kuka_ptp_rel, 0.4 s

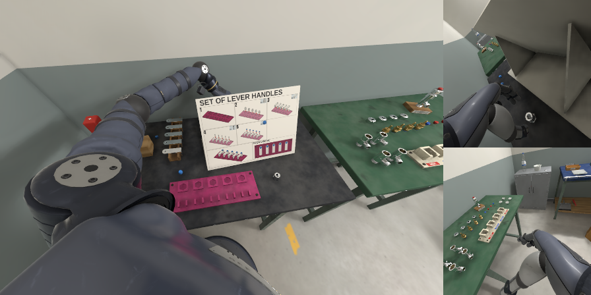R joints 52 62 -13 56 72 -71 37, 617 -613 1127, 38 56 -73, 70 -69 -17, 96, tips 15 -12 123, 21 106 124, 4 106 125, -13 107 122, -28 104 102. L joints 62 54 -57 64 103 -72 -60, 607 370 977, -1 -1 -100, -49 87 0, 52, tips 15 -13 124, 24 -80 126, 7 -81 125, -10 -40 66, -21 -39 60. Torso joints 754. Base. Head 35 52. Camera 112 43 1459, 50 35 -79, 57 -82 0

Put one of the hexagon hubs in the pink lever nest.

R: PTP_REL {A1 0.14, A2 -0.09, A3 -0.07, A4 -0.15, A5 -0.08, A6 0.00, A7 -0.06}
L: PTP_REL {A1 -2.19, A2 -1.33, A3 0.06, A4 -1.76, A5 -0.41, A6 2.09, A7 -2.04}
L: GRIP(52.9)
